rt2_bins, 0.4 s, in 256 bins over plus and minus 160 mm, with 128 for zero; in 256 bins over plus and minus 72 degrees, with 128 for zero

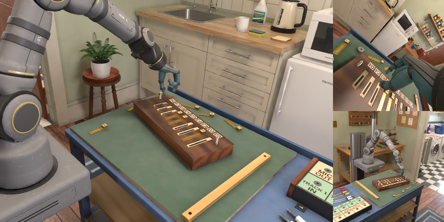R 569 32 122, 2 -5 -100, 97 -26 3, 14, tips 13 21 104, 13 57 105, 5 37 62. Base. Camera -71 -576 540, 63 60 -49, 71 -70 5

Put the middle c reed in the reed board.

0 126 142 130 131 128 153 253 128 138 126 129 119 126 128 128 127 128 128 128
